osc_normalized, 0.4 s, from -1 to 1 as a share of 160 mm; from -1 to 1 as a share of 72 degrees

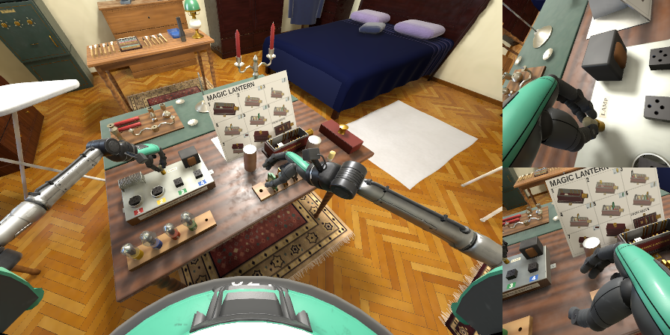R 400 -67 208, 1 74 -67, 100 -2 -1, 52, tips 15 13 124, 24 80 125, 6 80 125, -10 40 66, -21 39 60. L 533 349 88, -1 0 -100, -93 36 1, 7, tips 16 -36 124, 23 -56 125, 6 -59 124, -10 -42 56, -22 -41 51. Base. Head 0 50. Camera 75 -21 641, 63 1 -78, 0 -100 -1

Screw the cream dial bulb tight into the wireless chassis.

[0.000, 0.000, 0.000, 0.000, 0.000, 0.000, -0.09, 0.000, 0.000, 0.000, 0.000, 0.000, 0.000, 0.000, 0.000, 0.000, 0.000, 0.000, 0.000, 0.000, 0.000, 0.000, 0.003, 0.006, 0.006, -0.005, -0.011, -0.440, 1.00, 0.000, 0.000, 0.000, 0.000, 0.000, 0.000, 0.000, 0.000, 0.000, 0.000, 0.000, 0.000, 0.000, 0.000, 0.000, 0.000, 0.000, 0.000, 0.000, 0.000]
